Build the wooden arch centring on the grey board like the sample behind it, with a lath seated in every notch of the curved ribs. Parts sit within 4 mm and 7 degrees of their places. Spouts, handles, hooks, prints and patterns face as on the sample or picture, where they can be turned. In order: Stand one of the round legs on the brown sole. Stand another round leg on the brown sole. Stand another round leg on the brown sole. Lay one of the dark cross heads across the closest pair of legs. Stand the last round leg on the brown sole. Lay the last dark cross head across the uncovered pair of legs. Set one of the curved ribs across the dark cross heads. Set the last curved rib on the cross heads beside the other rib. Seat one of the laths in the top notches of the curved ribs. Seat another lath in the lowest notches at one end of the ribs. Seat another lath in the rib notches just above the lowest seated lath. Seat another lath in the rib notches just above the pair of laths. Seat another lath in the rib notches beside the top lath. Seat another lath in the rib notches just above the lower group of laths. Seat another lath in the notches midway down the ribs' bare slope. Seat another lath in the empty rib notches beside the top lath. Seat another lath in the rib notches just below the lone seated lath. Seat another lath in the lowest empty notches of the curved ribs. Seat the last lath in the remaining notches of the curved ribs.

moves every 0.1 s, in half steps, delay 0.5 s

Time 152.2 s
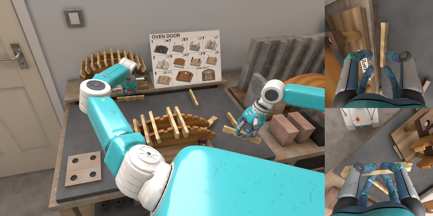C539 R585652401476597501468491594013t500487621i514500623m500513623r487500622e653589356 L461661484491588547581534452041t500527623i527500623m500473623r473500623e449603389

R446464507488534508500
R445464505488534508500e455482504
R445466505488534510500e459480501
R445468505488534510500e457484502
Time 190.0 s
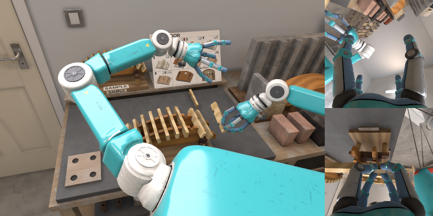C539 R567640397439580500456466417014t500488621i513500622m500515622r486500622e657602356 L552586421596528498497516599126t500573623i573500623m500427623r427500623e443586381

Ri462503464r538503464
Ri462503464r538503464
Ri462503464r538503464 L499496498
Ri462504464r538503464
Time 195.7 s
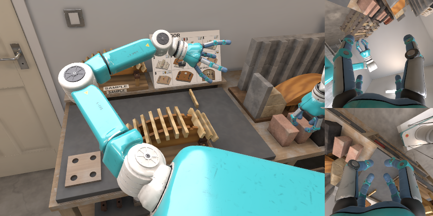C539 R627621383511598514401511500037t500475623i525500623m500525623r475500623e676565329 L552586421596528498497516599126t500573623i573500623m500427623r427500623e443586381

hold
hold
hold
B500500502
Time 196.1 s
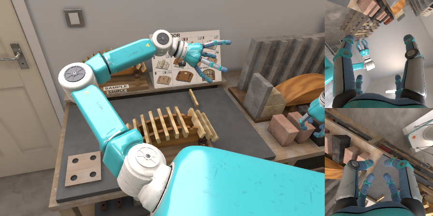C539 R633623380518597516402517509037t500475623i525500623m500525623r475500623e679565326 L552586421596528498497516599126t500573623i573500623m500427623r427500623e443586381

B500500508
B500500518
B499500529
R498496499 L496496495 B499501538
L497496497 B499503546
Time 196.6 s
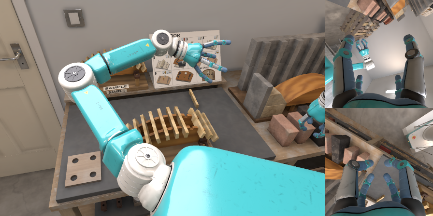C539 R633623380518597516402517509037t500475623i525500623m500525623r475500623e679566326 L552586422596528498497516599126t500573623i573500623m500427623r427500623e443586381

R499498502 B499504553
L499500502 B499505560
L498498499 B499507566
B499509570
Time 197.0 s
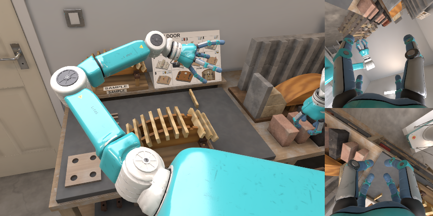C539 R629623384517597517401517503037t500475623i525500623m500525623r475500623e678566331 L545586421596528504491516598126t500573623i573500623m500427623r427500623e440586376

R498498501 B498511574
B497514576
B497516577
B497519577
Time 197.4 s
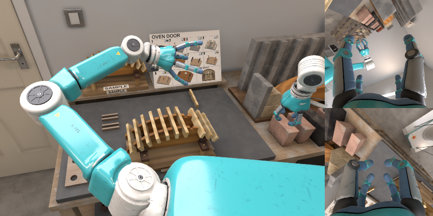C539 R614623395514597519402517487037t500475623i525500623m500525623r475500623e672566349 L525586417594528520475516596126t500573623i573500623m500427623r427500623e430586357

B496522576
L499498498 B496525575
R499498498 B496528574
B497531574
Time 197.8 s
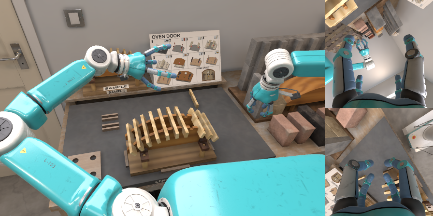C539 R591623406509597522408517465037t500475623i525500623m500525623r475500623e658566374 L500586407587528541454516587126t500573623i573500623m500427623r427500623e421586327

B498533572
B500535565
B502538555
L501498502 B504540551
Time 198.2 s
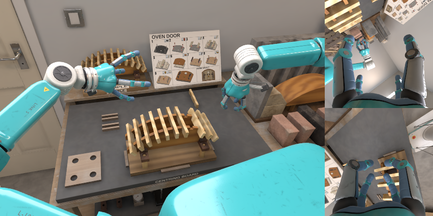C539 R567623411504597524418517446037t500475623i525500623m500525623r475500623e639566396 L478586391576528559436516575126t500573623i573500623m500427623r427500623e419586296

B505542535
R501498502 B505543515
L509496504500500500500 B504544509
R507496496 B504544508
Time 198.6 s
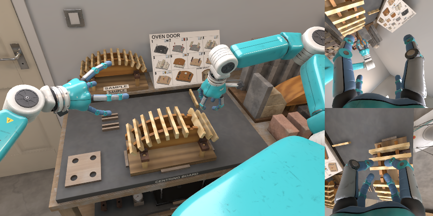C539 R546623410499597524430517431037t500475623i525500623m500525623r475500623e619566410 L463586374563528572422516561126t500573623i573500623m500427623r427500623e423586268

hold
hold
L502498501
hold
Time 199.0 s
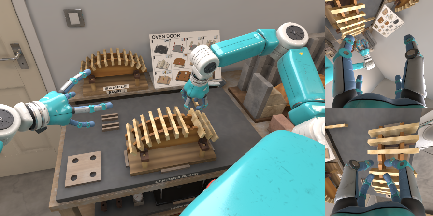C539 R533624410497597524438517423037t500475623i525500623m500525623r475500623e604566418 L454586364554529579416516552126t500573623i573500623m500427623r427500623e428586251

hold
hold
hold
R503494503 B500500500
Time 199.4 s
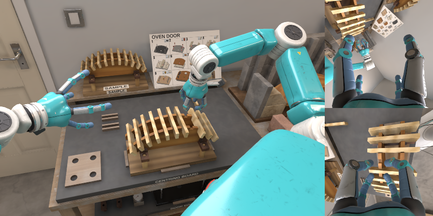C539 R532623410496597524439517422037t500475623i525500623m500525623r475500623e602566419 L453586363553528580415516551126t500573623i573500623m500427623r427500623e429586250

R503492512
R508496529501504502500
R516504556499512502500 L506496500
R518516572497524505500
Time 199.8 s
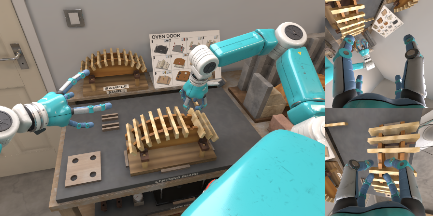C539 R532623410496597524439517423037t500475623i525500623m500525623r475500623e602566419 L453586363553528580415516551126t500573623i573500623m500427623r427500623e428586250

R518520570496532507500
R516518564496534509500 L500496494
R514520565496536509500
R512524565496536507500
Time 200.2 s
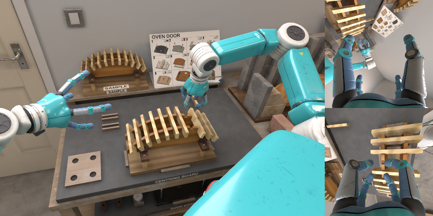C539 R533623414496597524437516424037t500475623i525500623m500525623r475500623e604566419 L453586363553528580415516551126t500573623i573500623m500427623r427500623e429586249

R514524565498536507500e510514506
R516524562498536507500e509510504
R515524560496536507500
R515526560496536507500
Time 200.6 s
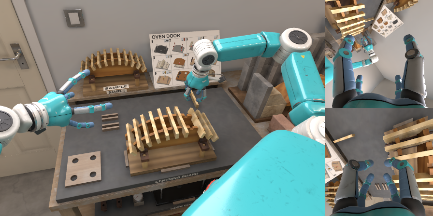C539 R537628429496598522421510440037t500475623i525500623m500525623r475500623e610571421 L453586363553528580415516551126t500573623i573500623m500427623r427500623e428586250

R516526562496538507500
R514524563498538507500
R513524561498536507500
R515526560498536507500
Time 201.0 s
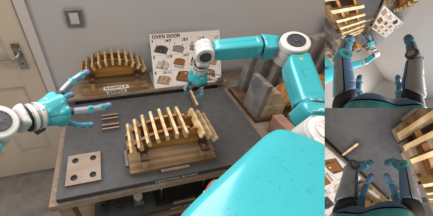C539 R540634444497598520407504464037t500475623i525500623m500525623r475500623e612574423 L453586363553528580415516551126t500573623i573500623m500427623r427500623e428586250

R515528560496536507500
R515528560495536505500
R515528560497536505500
R513528561497536505500
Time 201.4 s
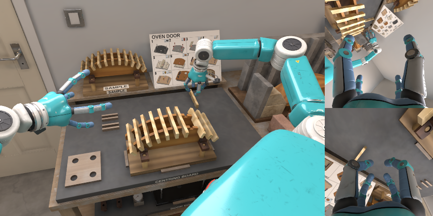C539 R543640457497598518400499491037t500475623i525500623m500525623r475500623e612579425 L453586364553528580415516551126t500573623i573500623m500427623r427500623e428586250

R513528561497536505500
R514530558497536505500
R514532556497536505500
R512530551497530505500
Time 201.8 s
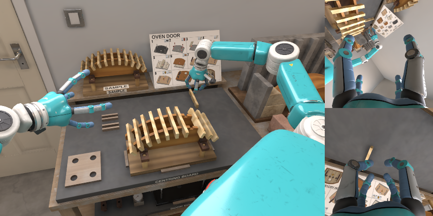C539 R546646471497599515402494518037t500475623i525500623m500525623r475500623e610584426 L453586364553528580415516551126t500573623i573500623m500427623r427500623e428586250

R510528543499522502500
R508522527501512502500
R503514512
R502504501
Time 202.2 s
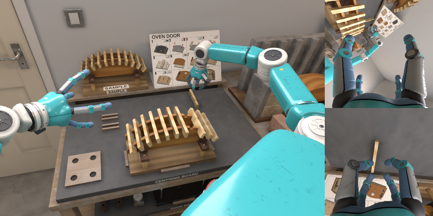C539 R549654484497599513411492544037t500475623i525500623m500525623r475500623e604591428 L453586364553528580415516551126t500573623i573500623m500427623r427500623e428586250

hold
hold
hold
hold
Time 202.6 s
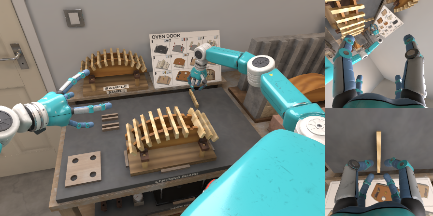C539 R551660492497599512418491557037t500475623i525500623m500525623r475500623e596598428 L453586364553528580415516551126t500573623i573500623m500427623r427500623e428586250

R500504500
R500516500
R501538502e485518500
R499556504
R499558502
R501554502499500498500t500504500i497500500m500496500r503500500
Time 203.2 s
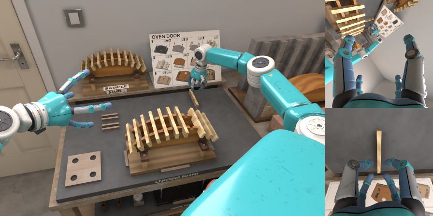C539 R551660492497599512418491556037t500475623i525500623m500525623r475500623e596599428 L453586364553528580415516551126t500573623i573500623m500427623r427500623e428586250

R502534501i496500500m500495500r504500500
R501518498t500504500i496500500m500495500r504500500
R501506498t500504500i496500500m500495500r504500500
Rt500504500i496500500m500495500r504500500
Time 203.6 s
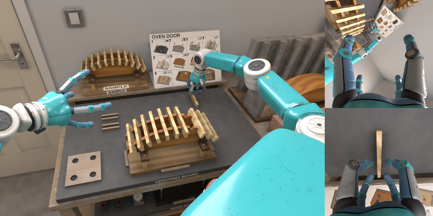C539 R551668493497599513418491556037t500475623i525500623m500525623r475500623e593603427 L453586364553528580415516551126t500573623i573500623m500427623r427500623e428585250

Rt500504500i496500500m500495500r504500500
Rt500504500i496500500m500494499r504500500
R502496499t500504500i496500500m500494499r504500500
Rt500499500i495500500m500499499r505500500
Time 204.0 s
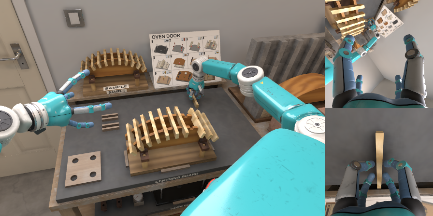C539 R551677493498599512418491556029t500479623i522500623m500521623r478500623e590609427 L453586364553528580415516551126t500573623i573500623m500427623r427500623e428585250

Rt500501499i498500499m500497499r502500499
Rt500513493i482500490m500481489r518500490
Rt500525484i469500476m500466475r532500476
R501494498t500530477i462500466m500460463r539500465
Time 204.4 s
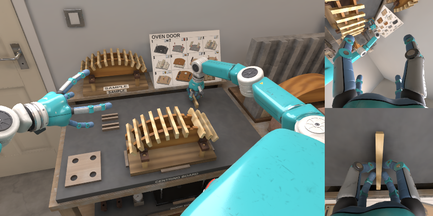C539 R551678493498599512418491556019t500483623i518500623m500516624r482500623e590609427 L453586364553528580415516551126t500573623i573500623m500427623r427500623e428585250

R501488498t500528478i464500467
R500470492t500527479
R498450480501500502500
R495434462t500527480
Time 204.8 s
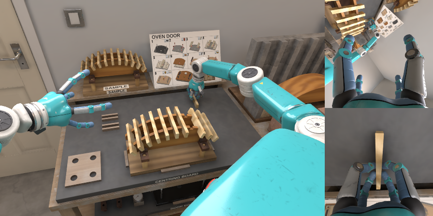C539 R551677493498599512418491556016t500485622i515500622m500514623r484500623e590609427 L453586364553528580415516551126t500573623i573500623m500427623r427500623e428585250

R494422441499498504500e566428504 Le502500499
R491420426498498507500e566426498
R492422419496498509500
R490424415496498509500
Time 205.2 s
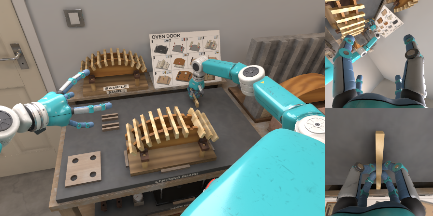C539 R551675492498599512418492556013t500487621i514500622m500513622r485500622e592607427 L453586364553528580415516551126t500573623i573500623m500427623r427500623e428585250

R489428412496498509500
R487432410498496509500
R489434410498496509500
R488438408496498509500
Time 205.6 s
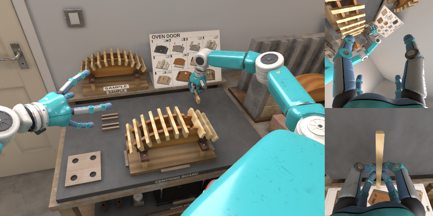C539 R549660481495599512418489556013t500487621i514500622m500513623r485500622e605593428 L453586364553528580415516551126t500573623i573500623m500427623r427500623e429585250

R488442406496498509500e527466484
R485446404496498509500
R484450401496498509500
R486456398498498509500
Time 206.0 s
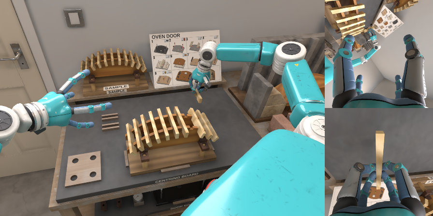C539 R546645463488599511418484555013t500487621i514500622m500513623r485500622e617583426 L453586364553528580415516551126t500573623i573500623m500427623r427500623e429585250

R486462398498498509500
R483470397496498509500
R481482395496496509500e485478492
R479500406498498507500
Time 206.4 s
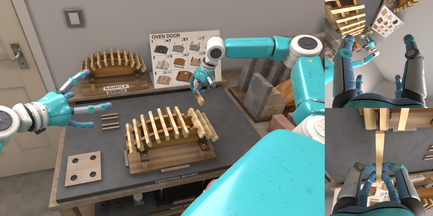C539 R543633443480598509418479554013t500487621i514500622m500513623r485500622e623576422 L453586364553528580415516551126t500573623i573500623m500427623r427500623e429585250

R479520427499498504500
R484526452
R492522479499500502500
R496512495
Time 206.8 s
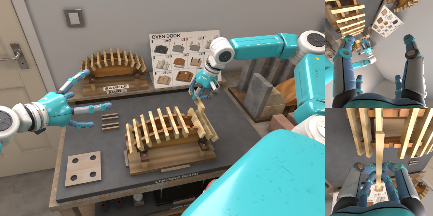C539 R539625421474596507419474553013t500487621i514500622m500513623r485500622e625572420 L453586363553528580415516551126t500573623i573500623m500427623r427500623e429585250

hold
hold
hold
Rt500526481i464501468m499461463r538501465
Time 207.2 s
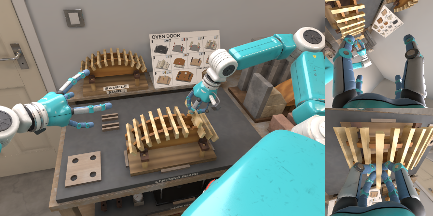C539 R534628405470595507419471552013t500487621i514500622m500513623r485500622e619569420 L453586363553528580415516551126t500573623i573500623m500427623r427500623e429585250

hold
hold
R500502500
R498510501502500501500
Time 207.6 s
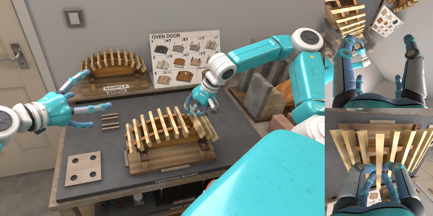C539 R533630404469595506420471552013t500487621i514500622m500513623r485500622e618570421 L453586363553528580415516551126t500573623i573500623m500427623r427500623e429585250

R496516501503500503500
R496520499503498503500
R495520497
R495518497
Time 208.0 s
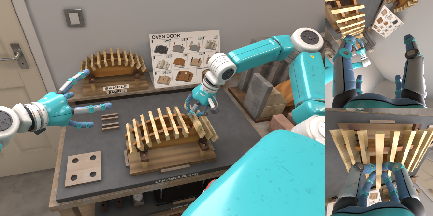C539 R533630404469595506420471552013t500487621i514500622m500513623r485500622e618570421 L453586363553528580415516551126t500573623i573500623m500427623r427500623e429585250

R497516497
R498514499
R498510499
R498506499t500520487i470501478m499467474r531501476
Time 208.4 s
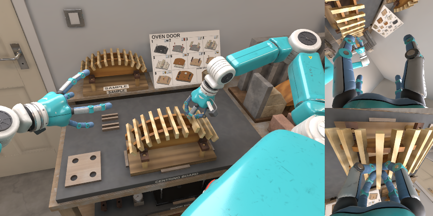C539 R532634405468594508420469551013t500487621i514500622m500513623r485500622e618572421 L453586363553528580415516551126t500573623i573500623m500427623r427500623e429585250

Rt500507496i488500494m500487493r512500494
R501498498t500499500i501500500m500501500r499500500
Rt500498500i502500500m500502500r498500500
Rt500498500i503500500m500503500r497500500
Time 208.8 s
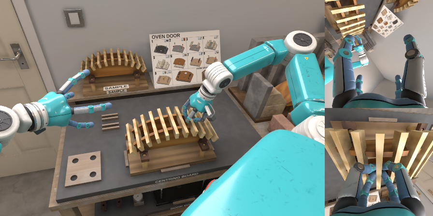C539 R531638405468594508420468551013t500487621i514500622m500513623r485500622e616573422 L453586363553528580415516551126t500573623i573500623m500427623r427500623e429585250

Rt500497500i504500500m500504500r496500500
Rt500494500i506500500m500507500r494500500
R500498500t500493501i506500501m500507500r495500501
Rt500496501i503500501m500504500r497500501
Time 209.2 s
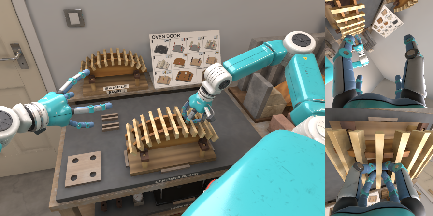C539 R531638405468594508420468551015t500485622i515500622m500514623r485500622e615574422 L453586363553528580415516551126t500573623i573500623m500427623r427500623e429585250

Ri502500501
hold
hold
R504492499
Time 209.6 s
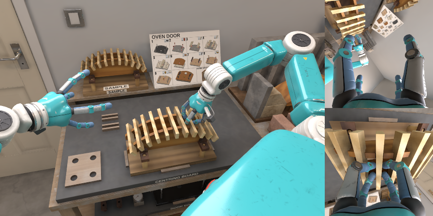C539 R531639404468594508420468551024t500481622i519500622m500519623r480500622e615574422 L453586363553528580415516551126t500573623i573500623m500427623r427500623e429585250

R504484499
R508468500
R515450502
R521430507e532472482
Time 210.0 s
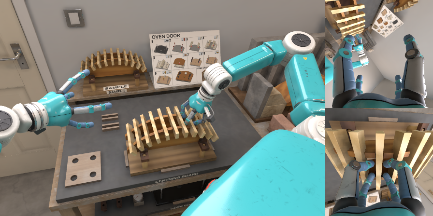C539 R531639405468594508420468551032t500477623i522500623m500523623r477500623e615574423 L453586363553528580415516551126t500573623i573500623m500427623r427500623e429585250

R522416510t500496500i505500500m500505500r496500500
R521408515t500487500i513500500m500513500r487500500
R522410519t500480500i520500500m500521500r479500500
R518424518t500475500i525500500m500525500r474500500
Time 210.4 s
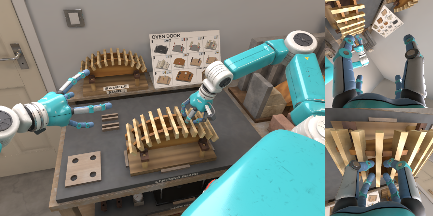C539 R532636405468594508420468551032t500477623i523500623m500523623r477500623e617573422 L453586363553528580415516551126t500573623i573500623m500427623r427500623e429585250

R513442515t500474500i527500500m500527500r473500500
R505464511t500473500i528500500m500528500r472500500
R502484506t500479499i523500499m500523499r477500499
Rm500514499
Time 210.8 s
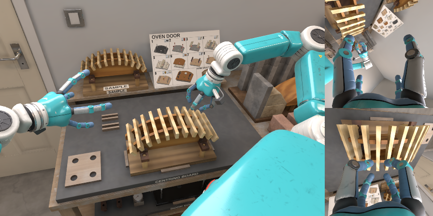C539 R536619407467594508420468551042t500472623i527500623m500527623r473500623e624567418 L453586363553528580415516551126t500573623i573500623m500427623r427500623e429585250

hold
hold
hold
hold
